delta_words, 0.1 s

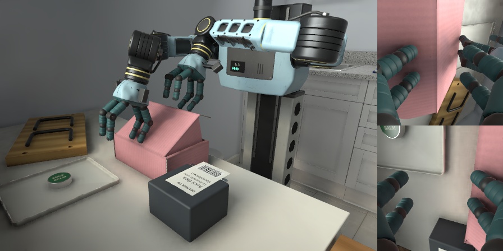R -164 234 598, -26 93 -25, 67 36 65, 69, tips 19 -43 131, 19 42 131, -19 43 131, -19 -43 131. L -27 171 698, -41 81 -43, -55 -59 -59, 50, tips 19 33 131, 19 -33 131, -19 -34 131, -19 33 131. Base. Camera 348, 0 33 94, 100 0 0

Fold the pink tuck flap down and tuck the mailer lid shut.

R away 1 tipaway 0 open 1i500501500m500501500r500500500 L left 3 down 13 near 4 tipnear 1 tipleft 1 open 1t500500500i500500500m500501500r500500500 B500500500
